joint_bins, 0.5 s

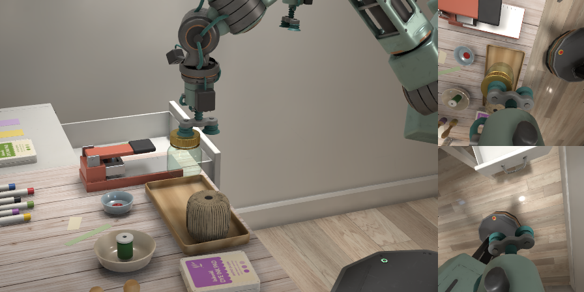R joints 141 11 69 99 60 -47 141, 458 -11 339, 0 14 -99, 70 -71 -10, 40. L joints 146 9 -58 94 -41 -52 111, 433 570 290, 0 0 -100, -75 -66 0, 0. Torso joints 442. Camera -75 1671 824, 36 -84 -42, -92 -40 2

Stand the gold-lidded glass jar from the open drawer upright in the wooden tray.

128 128 128 128 128 128 128 255 122 131 127 133 131 139 121 0 128
